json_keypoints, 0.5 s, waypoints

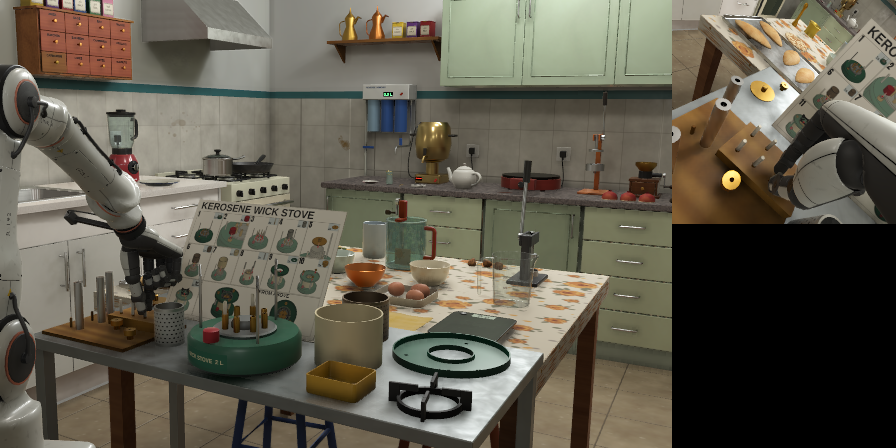R 639 -28 64, 1 0 -100, 97 -22 1, 0, tips 22 54 178, 23 79 179, 9 62 105, -14 57 94, -30 56 84. Base. Camera -844 -562 483, 99 8 -15, 8 -100 1
{"arm": {"points": [638.5, -28.2, 184.3, 629.7, -25.8, 64.2, 649.2, -30.3, 64.3], "thumb": [21.7, 53.8, 177.6], "index": [23.1, 78.8, 179.4], "middle": [9.1, 62.3, 104.9], "ring": [-14.3, 57.2, 93.6], "little": [-30.1, 55.8, 84.2]}, "base": [0.0, 0.0, 0.000]}

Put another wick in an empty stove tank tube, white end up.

{"arm": {"points": [637.6, -30.5, 209.8, 628.6, -28.1, 89.8, 648.1, -32.6, 89.9], "thumb": [23.2, 70.8, 171.1], "index": [25.9, 62.3, 172.5], "middle": [9.2, 62.1, 97.4], "ring": [-14.2, 57.1, 86.8], "little": [-29.3, 56.8, 77.7]}, "base": [0.0, 0.1, 0.000]}
